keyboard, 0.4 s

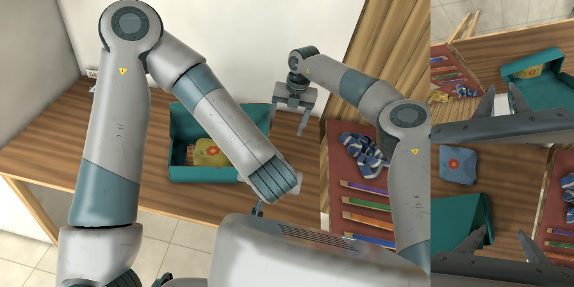R 263 650 739, 0 100 1, 96 0 -26, 90. L 156 582 476, 17 75 64, -96 -1 27, 41. Base. Camera 840, 2 70 71, 100 -3 0

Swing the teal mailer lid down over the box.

R> a11 f39 w11 k1 L> d5 r5 w1 i1
